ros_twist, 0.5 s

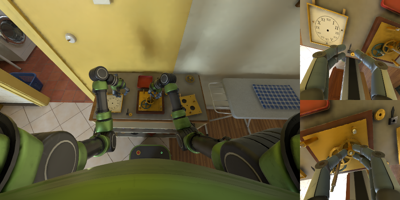R 526 -39 91, 0 0 -100, -17 -99 0, 11, tips 0 -14 145, 12 14 147, -12 13 147. L 489 193 179, 0 0 -100, 18 -98 0, 21, tips 0 20 145, 12 -18 147, -12 -18 147. Base. Head 0 63. Camera 97 1 863, 45 0 -89, 0 -100 0

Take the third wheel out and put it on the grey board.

right_twist: {linear: {x: 0.000, y: 0.000, z: 0.053}, angular: {x: 0.00, y: 0.00, z: 0.00}}
right_gripper: {position: 0.000}
right_thumb: {thumb_x: 0.000, thumb_y: 0.011, thumb_z: -0.007}
right_index: {index_x: 0.000, index_y: -0.008, index_z: -0.005}
right_middle: {middle_x: 0.000, middle_y: -0.011, middle_z: -0.007}
left_twist: {linear: {x: 0.000, y: 0.000, z: 0.000}, angular: {x: 0.00, y: 0.00, z: 0.00}}
left_gripper: {position: 0.021}
left_thumb: {thumb_x: 0.000, thumb_y: 0.000, thumb_z: 0.000}
left_index: {index_x: 0.000, index_y: 0.000, index_z: 0.000}
left_middle: {middle_x: 0.000, middle_y: 0.000, middle_z: 0.000}
cmd_vel: {linear: {x: 0.000, y: 0.000}, angular: {z: 0.000}}
head: {pan: 0.00, tilt: 0.00}
